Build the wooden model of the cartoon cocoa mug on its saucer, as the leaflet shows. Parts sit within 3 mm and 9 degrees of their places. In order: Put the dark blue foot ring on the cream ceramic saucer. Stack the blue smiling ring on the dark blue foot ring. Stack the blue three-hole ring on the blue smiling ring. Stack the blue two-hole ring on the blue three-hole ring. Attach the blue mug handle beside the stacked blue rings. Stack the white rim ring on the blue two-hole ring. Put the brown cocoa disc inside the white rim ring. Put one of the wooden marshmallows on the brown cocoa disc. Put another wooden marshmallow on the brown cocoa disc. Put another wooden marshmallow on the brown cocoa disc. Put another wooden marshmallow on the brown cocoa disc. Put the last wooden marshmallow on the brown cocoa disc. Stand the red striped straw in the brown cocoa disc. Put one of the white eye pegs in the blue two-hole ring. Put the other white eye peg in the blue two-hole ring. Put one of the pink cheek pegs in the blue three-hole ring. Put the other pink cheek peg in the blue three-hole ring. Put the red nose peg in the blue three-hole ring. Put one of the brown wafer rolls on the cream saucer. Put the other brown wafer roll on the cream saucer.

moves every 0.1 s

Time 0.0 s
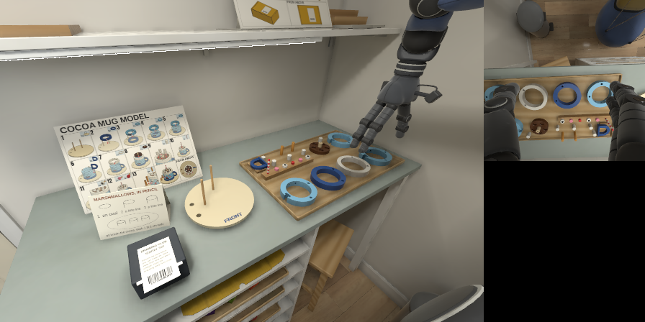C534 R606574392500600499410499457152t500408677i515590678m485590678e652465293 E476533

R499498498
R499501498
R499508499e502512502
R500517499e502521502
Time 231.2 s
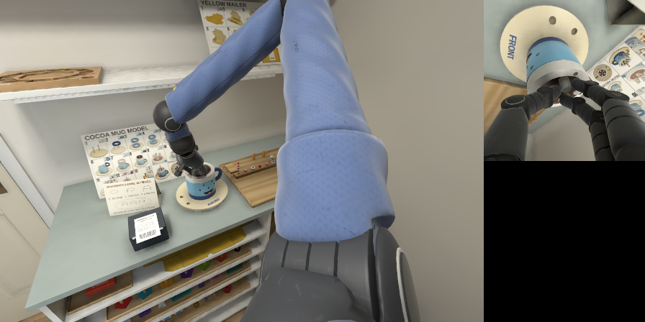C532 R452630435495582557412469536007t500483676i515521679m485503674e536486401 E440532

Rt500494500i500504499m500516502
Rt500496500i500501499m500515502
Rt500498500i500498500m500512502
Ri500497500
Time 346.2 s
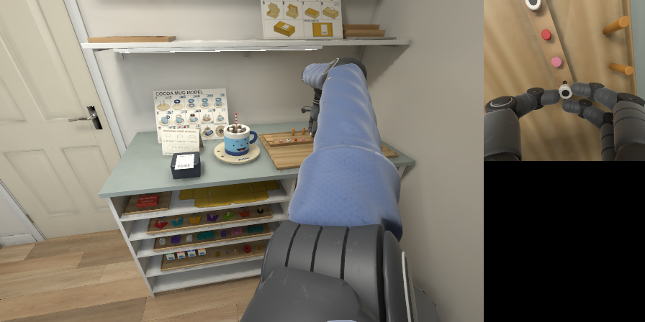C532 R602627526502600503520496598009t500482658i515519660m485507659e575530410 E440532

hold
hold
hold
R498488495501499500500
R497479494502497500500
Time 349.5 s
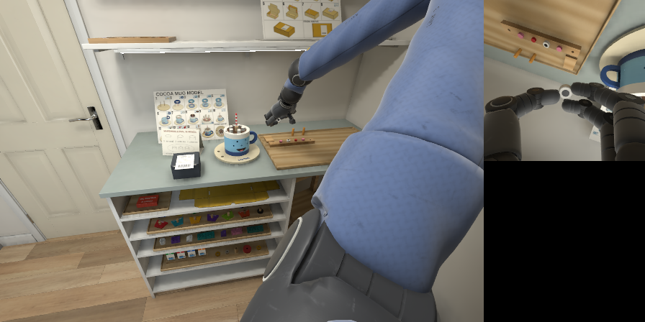C532 R543594495495566575410530468009t500482658i515519660m485507659e600469361 E440532

R467500481515477473500e478492510
R467501481515478472500e475494513
R467503481516480471500e482503518
R468505482516482470500e486511522
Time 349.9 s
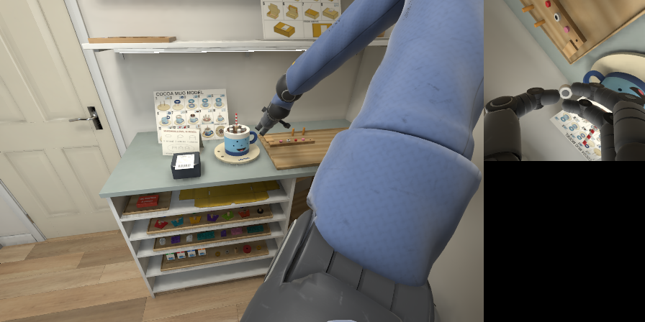C532 R529594488493549587445571455009t500482658i515519660m485507659e590465365 E440532

R467506482516483468500
R467507482516485468500
R469508483515488471500
R474509485513491474500e466512531
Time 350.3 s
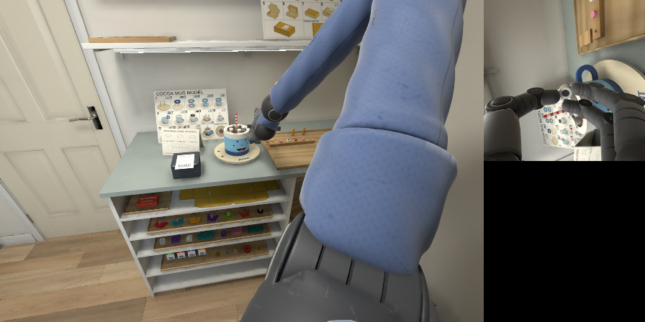C532 R515597481492532594493594468009t500482658i515519660m485507659e578467375 E440532

R477509487512493476500e461511530
R478510487511494478500e458513529
R479512488511495479500e455515529
R479513489511495480500e452517529
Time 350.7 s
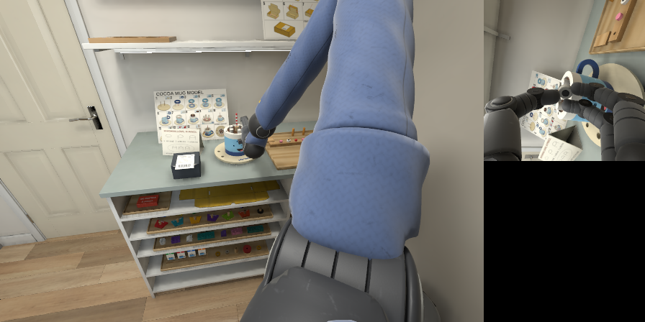C532 R506602476491518598529595485009t500482658i515519660m485507659e563472386 E440532

R478518489511496479500e454524532
R479525488511497478500e461539538
R480530489510498479500e467547538
R484528491508498484500e473542532
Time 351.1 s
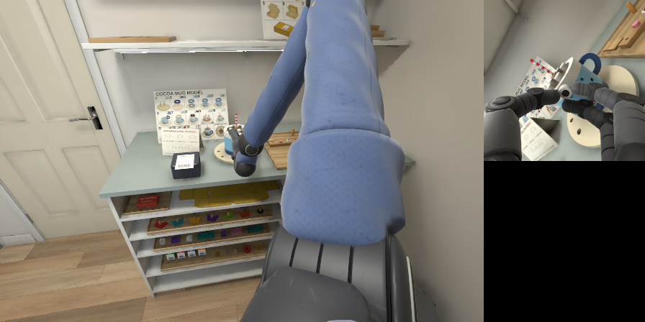C532 R497612472490507599557582500009t500482658i515519660m485507659e552487399 E440532

R493523495504499493500e483533522
R499508498e483512509
R500500498501500500500e489503504
Re492500502
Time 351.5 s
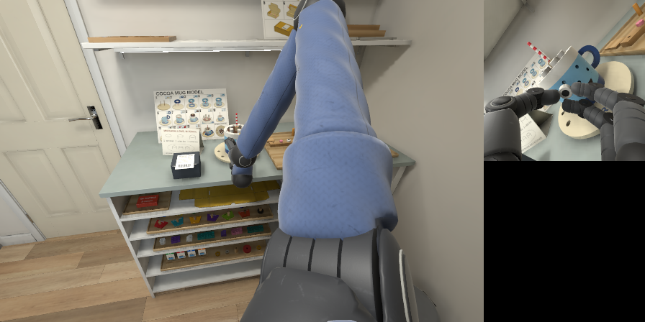C532 R496618470490503599562578504009t500482658i515519660m485507659e549495404 E440532

hold
hold
hold
hold
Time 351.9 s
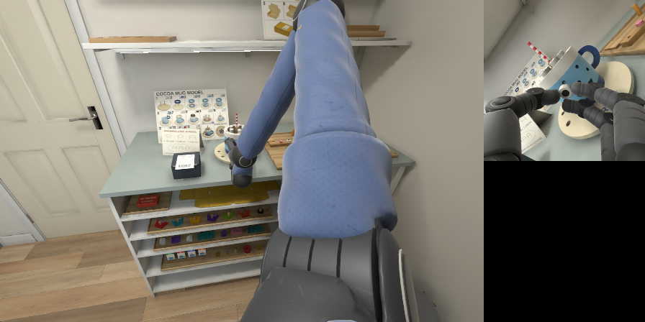C532 R496619470490503599562579504009t500482658i515519660m485507659e549495404 E440532

R500497499
R500497500
hold
hold
hold
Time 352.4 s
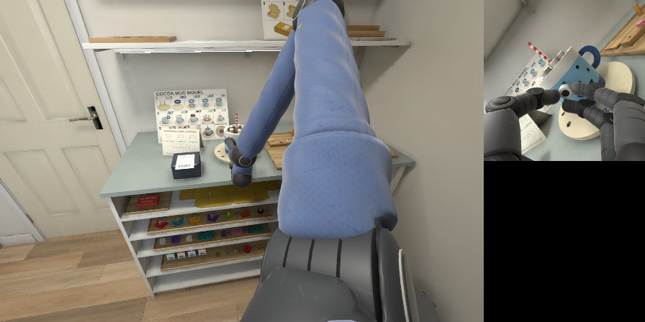C532 R496618471490503599562579504009t500482658i515519660m485507659e548495404 E440532

R500498504500499500500
R499497509499498500500
R497497506
hold
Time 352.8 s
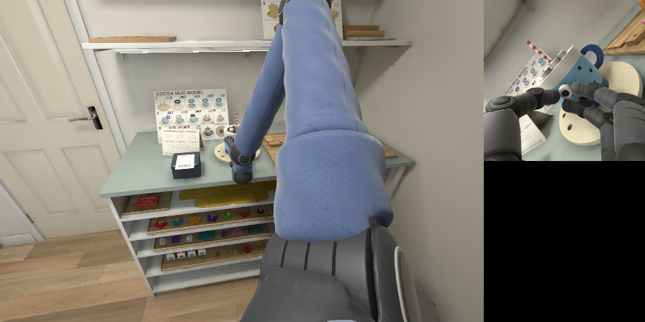C532 R495618474488504599562578505009t500482658i515519660m485507659e540491403 E440532

hold
hold
hold
R500498500
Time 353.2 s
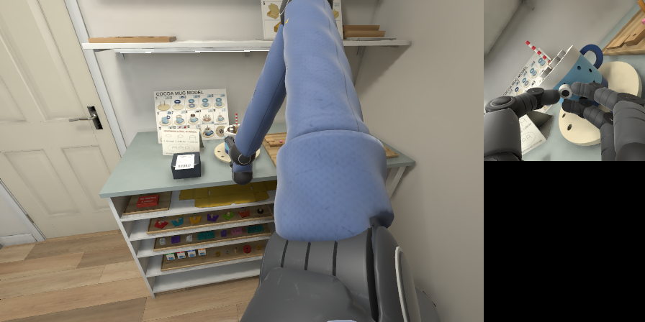C532 R495618474488504599562579504009t500482658i515519660m485507659e540491403 E440532

R500498501
R500498502
R500498503
R500498504
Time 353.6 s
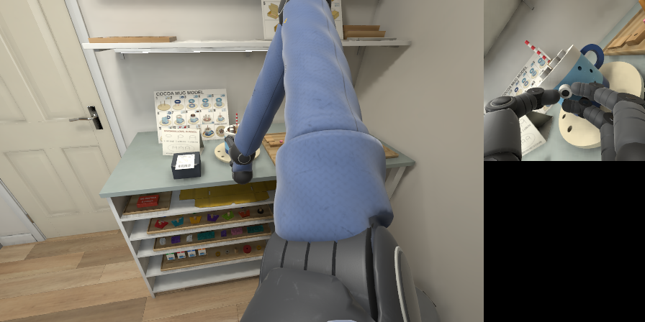C532 R495618475488504599562579504009t500482658i515519660m485507659e539490403 E440532

R500498503
R500498501
hold
hold
hold
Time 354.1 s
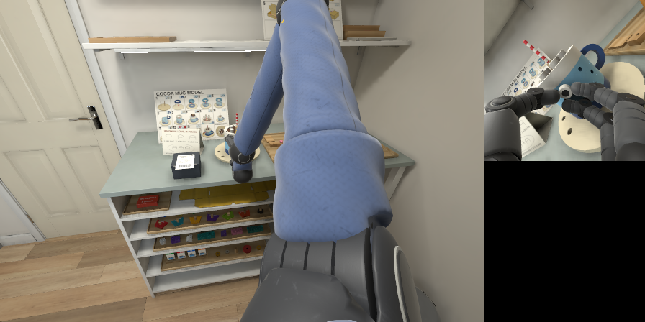C532 R495618477488504599562579504009t500482658i515519660m485507659e538490403 E440532

R500498501
R500498502
R500498502
R500498502
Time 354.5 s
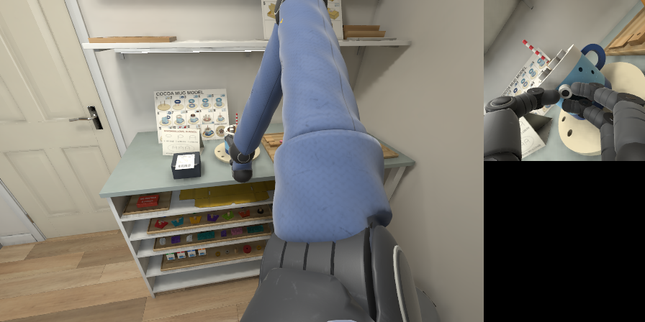C532 R495618478488504599562579504009t500482658i515519660m485507659e537490403 E440532

R500498502
R500498501
R501498500
hold
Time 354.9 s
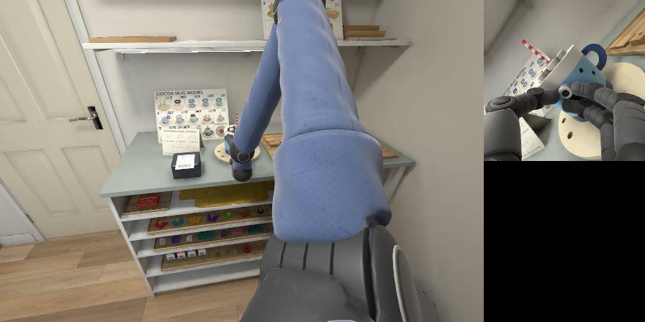C532 R495618479488504599562579504009t500482658i515519660m485507659e536490403 E440532

hold
Rt500502499i500497499
Rt500501500i500499500
Rt500499500i500501500m500501500
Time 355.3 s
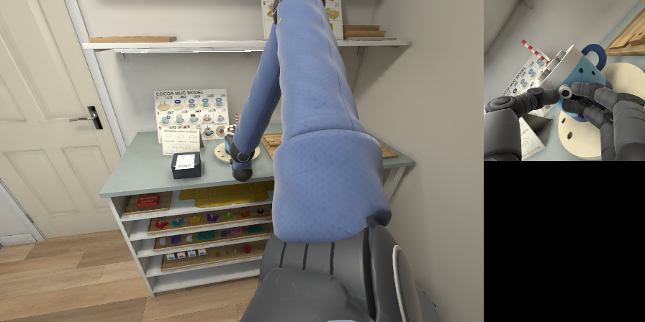C532 R495618479488504599562579504009t500482658i515519660m485507659e536490403 E440532

Rt500498500i500502500m500503500
Rt500496500i500503500m500504500
Rt500495500i500504500m500505500
Rm500511501
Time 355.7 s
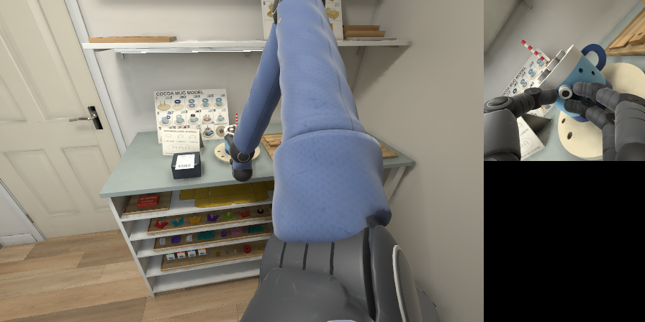C532 R495618479488504599562579504018t500477658i515523660m485511659e536490403 E440532

Rt500499500i500500499m500510501
Ri500498500m500508501
Ri500498500
R500498498
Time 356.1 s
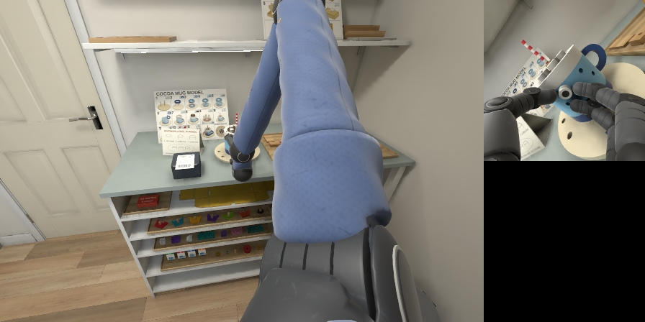C532 R495618479488504599562579504022t500477658i515522660m485521660e536490403 E440532

R500498494
R500498489
R501498487
R501497487
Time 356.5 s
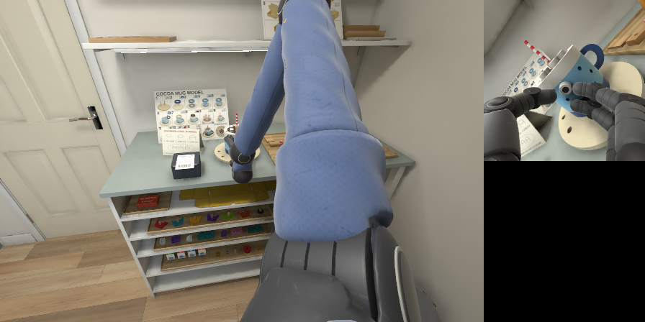C532 R495618475488504599562579504022t500477658i515522660m485521660e539490403 E440532

R500498492
hold
hold
hold
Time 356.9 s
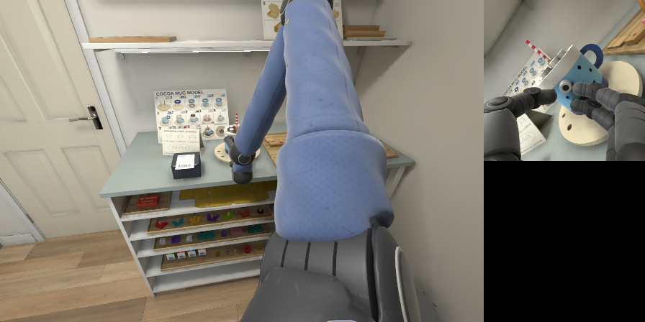C532 R495618474488504599562579504022t500477658i515522660m485521660e541491403 E440532

R499497498
R494497498500499500500 B499500498
R486498498500498500500 B498499494
R478498497500498500500 B497499489
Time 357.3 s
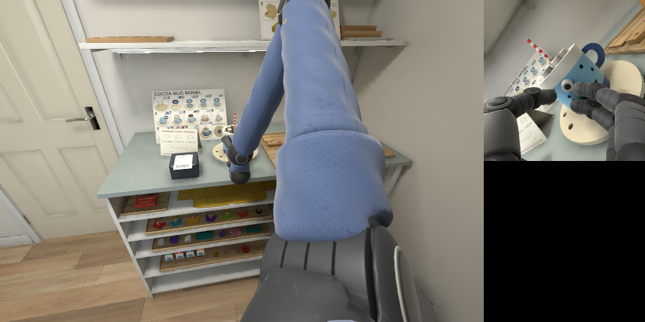C532 R491618474486504599562578505022t500477658i515522660m485521660e539491404 E440532

R472498497500497500500 B496499485
R466497497500496500500 B495498483
R461497495500496500500 B495498481
R460498494500496500500 B495498480
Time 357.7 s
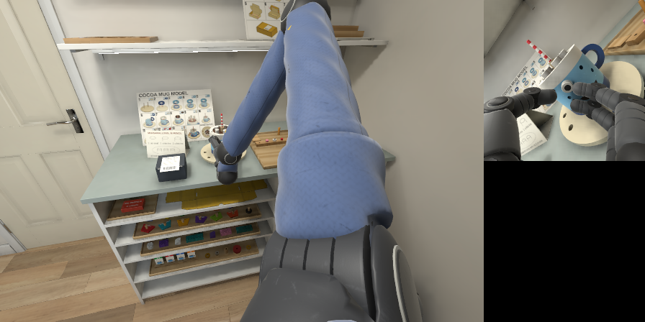C532 R475618472482505598561578508022t500477658i515522660m485521660e540496406 E440532

R461499494500495500500 B494498480
R463498494500495500500 B494498481
R468497494501496500500 B495498483
R475497495501497500500 B497499487
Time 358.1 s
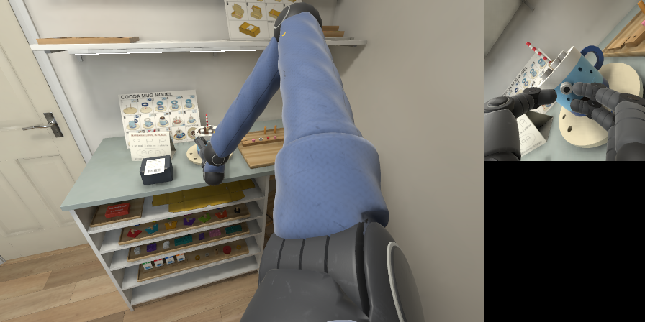C532 R461618471477504597561578511022t500477658i515522660m485521660e538501409 E440532

R484499496500498500500 B498499491
R491498496
R498498497
R499498498500499500500
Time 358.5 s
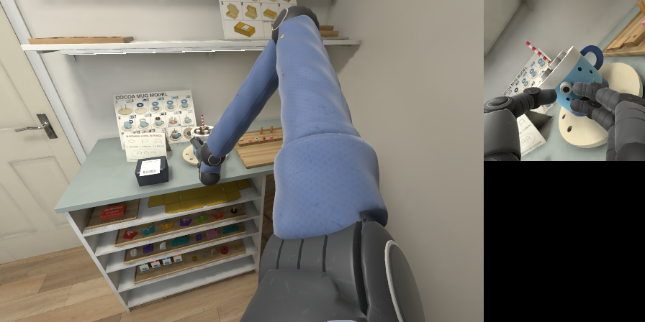C532 R457618470475504597561578512022t500477658i515522660m485521660e537502409 E440532

hold
hold
hold
R501488499t500499500i500501500m500502500
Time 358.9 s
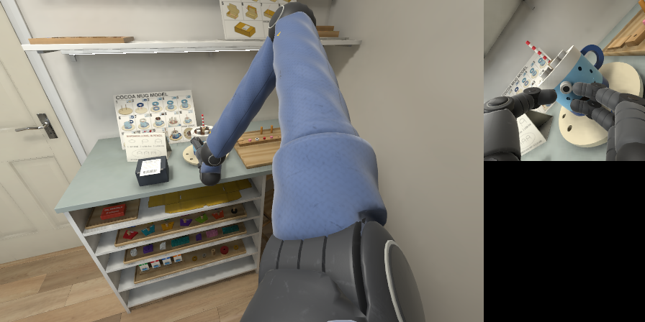C532 R457618470475505597561578512022t500477658i515522660m485521660e535500408 E440532

R501477499499500500500
R503466500498500500500m500501500
R506459502497500500500e524476485
R507457504495500500500e522470480
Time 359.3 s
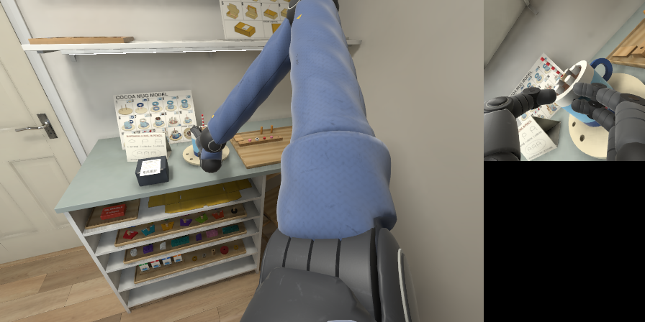C532 R458606471474507596561579510024t500476658i515523660m485522660e544492403 E440532

R509460506493501500500e520464475
R512462508491501501500e521462471
R515462510490501501500e522461467
R518465512488501500500e527465465
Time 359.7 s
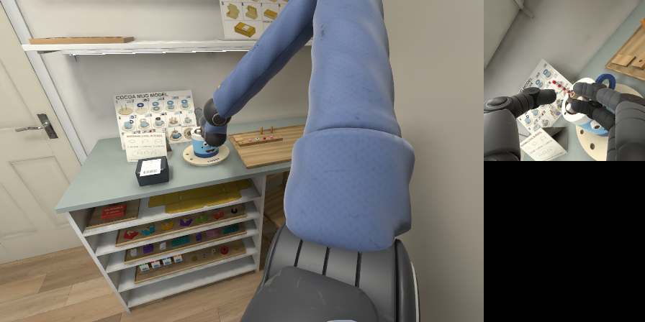C532 R464589476475521594560580499024t500476658i515523660m485522660e554475390 E440532

R521469515485502500500e531471466
R523469517484502500500e533477468
R526472519481502500500e534482470
R530477523477503500500e531488474
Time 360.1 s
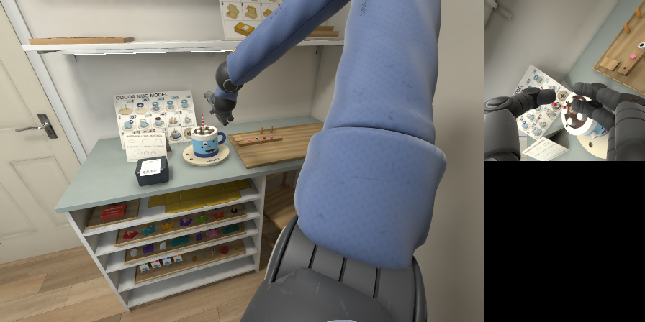C532 R472578483477541588560577480024t500476658i515523660m485522660e568463376 E440532

R533480525476503500500e531499484
R536486528474504500500e526508495
R538494529472505500500e511510505
R538500530471506499500
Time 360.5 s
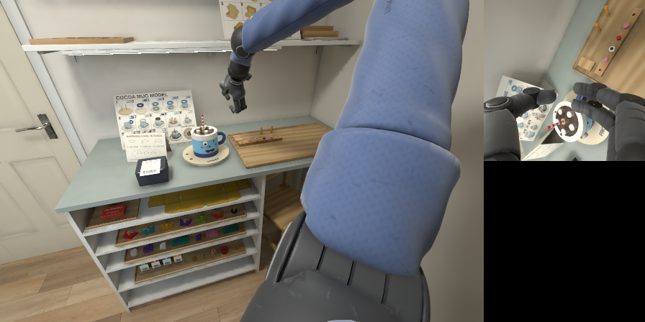C532 R489574497482574565558561446024t500476658i515523660m485522660e578464371 E440532

R537507529472506498500
R537514529473506498500
R533518525477506498500
R527520520481505498500
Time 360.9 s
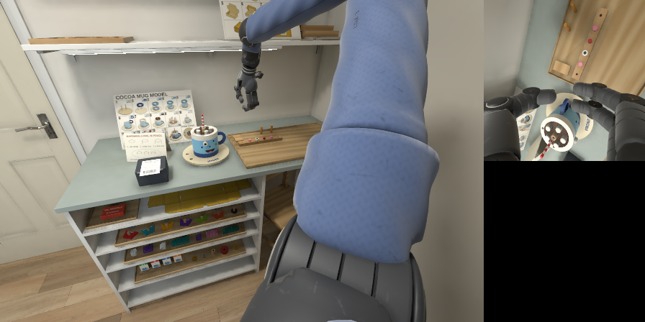C532 R504581509489593535554535424024t500476658i515523660m485522660e569470381 E440532

R522520517484504497500
R521521515486504497500
R519525513488504497500
R517528512489503498500
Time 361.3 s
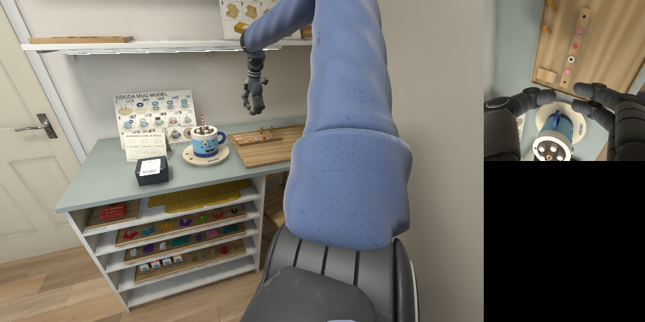C532 R513592515495599515551515415024t500476658i515523660m485522660e555478392 E440532

R516530512490503498500
R514533511491503498500
R513539509492503498500
R512543509493502498500e471543527
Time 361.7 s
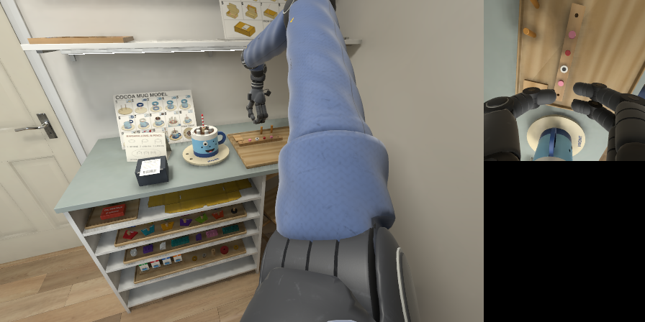C532 R518606520498600502548503412024t500476658i515523660m485522660e542492403 E440532

R510545507495502498500e477540523
R507546503497501499500
R504536500499501500500
R502524499
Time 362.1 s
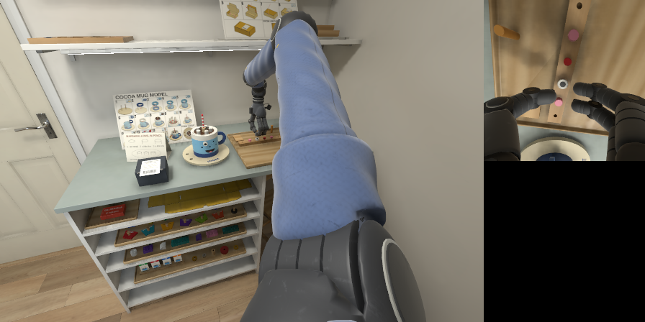C532 R521627522500600495546496411024t500476658i515523660m485522660e537504409 E440532

R500510498
hold
hold
hold
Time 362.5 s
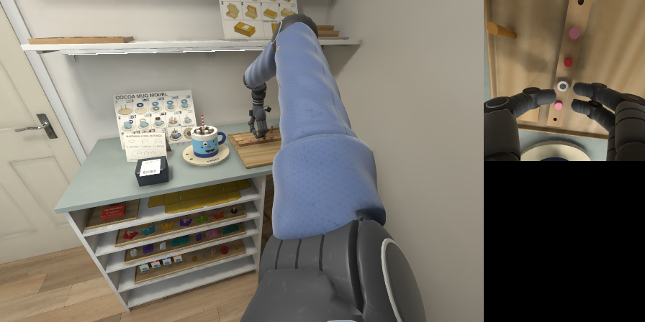C532 R521629522500600496546496411024t500476658i515523660m485522660e537506410 E440532

R499506500
R498514500500500499500
R499516500
R499511499
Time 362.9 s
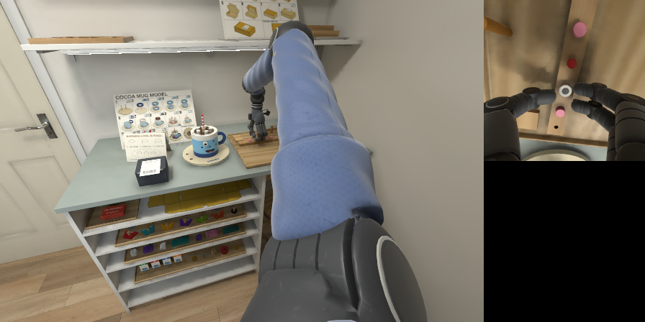C532 R520634523501600495546495411024t500476658i515523660m485522660e536509412 E440532

R501504498
hold
R500498497
hold
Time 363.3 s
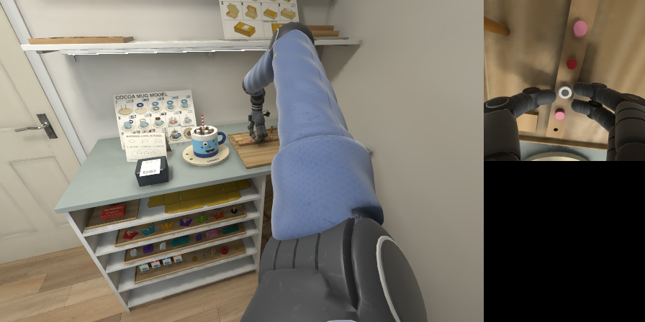C532 R520636523501600495546496411024t500476658i515523660m485522660e536510412 E440532

hold
hold
R501498498
hold
hold
Rt500500501
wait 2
R500499498501500501500
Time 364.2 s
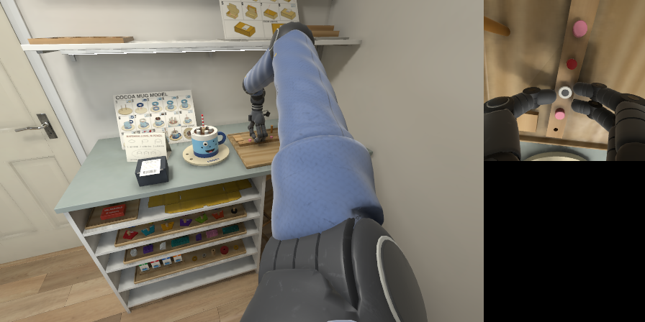C532 R520636523500600496546496411024t500476659i515523660m485522660e536510412 E440532

hold
R501499497501500501500
hold
hold
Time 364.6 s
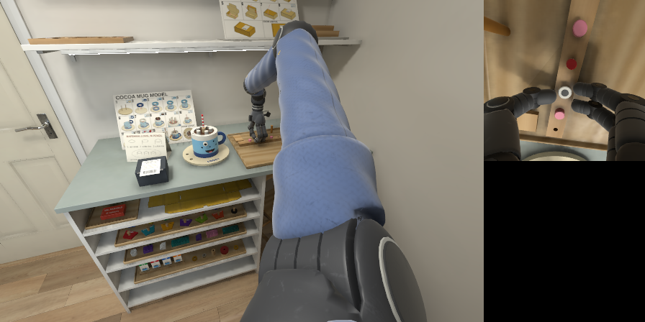C532 R520636523499600497546498411024t500476659i515522660m485522660e538509412 E440532

R500499498t500504500i500496500m500496500
Rt500505500i500495500m500495500
Rm500495500
Rt500503500i500495500m500495500
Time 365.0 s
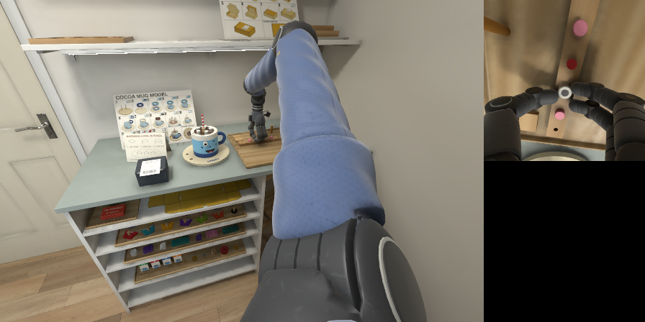C532 R520636523499600497546498411016t500480659i515519660m485518660e538510412 E440532

Rt500498500i500501500m500495500
Ri500501500m500495500
Rm500495500
Rm500495500
